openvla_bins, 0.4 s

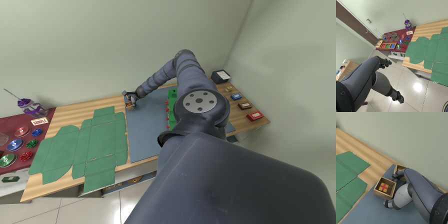R -274 -62 852, -30 70 64, -48 -70 53, 62, tips 15 8 124, 23 85 125, 6 85 125, -10 40 66, -21 39 60. L -447 233 178, 0 61 79, 92 32 -24, 96, tips 15 12 123, 21 -106 124, 4 -106 125, -13 -107 122, -28 -104 102. Base. Head -66 52. Camera 681, 0 -61 -79

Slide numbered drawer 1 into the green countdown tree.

128 128 129 128 128 128 137 128 135 128 128 122 128 128 121 128 128 128 128 128 128 128 128 128 128 128 128 128 255 128 128 128 128 128 128 128 128 128 128 128 128 128 128 128 128 128 128 128 128
